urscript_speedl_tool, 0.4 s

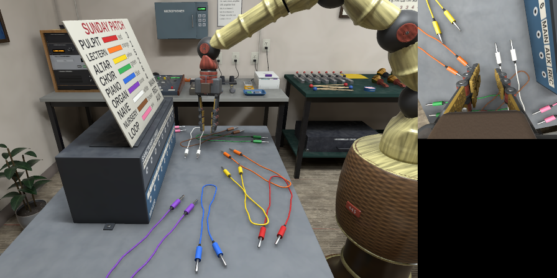R -7 382 940, -2 99 -15, -97 2 24, 32. Base. Camera 494, 0 42 91, 100 1 0

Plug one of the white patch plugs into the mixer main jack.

speedl(in_tool([0.004, 0.083, 0.077, 0.06, 0.07, -0.39]), a=5)
rq_move(194)
set_base([0.000, 0.000, 0.000])
